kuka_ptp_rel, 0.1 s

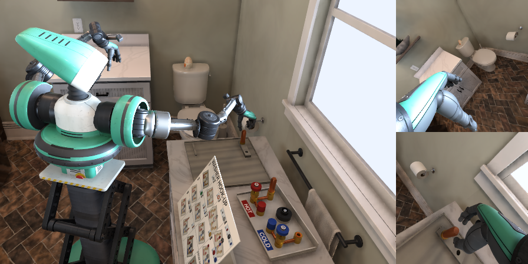R joints 67 61 -64 55 51 -58 48, 580 -607 932, -1 0 -100, 67 -74 0, 39, tips 15 20 124, 23 74 125, 7 73 125, -10 40 66, -22 39 59. L joints 94 32 -56 104 62 -108 59, 489 83 1237, 0 0 -100, -100 0 0, 96, tips 15 12 123, 21 -106 124, 4 -106 125, -13 -107 122, -28 -104 102. Torso joints 308. Base. Camera -918 -646 1884, 81 16 -56, 22 -97 4

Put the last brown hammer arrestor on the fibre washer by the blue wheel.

R: PTP_REL {A1 -0.71, A2 -0.58, A3 -0.06, A4 -0.84, A5 -0.20, A6 0.99, A7 0.23}
R: GRIP(38.3)
R: SET_thumb({thumb_x -0.1, thumb_y 1.6, thumb_z 0.0})
R: SET_index({index_x 0.0, index_y -1.0, index_z 0.0})
R: SET_middle({middle_x -0.5, middle_y -1.0, middle_z 0.0})
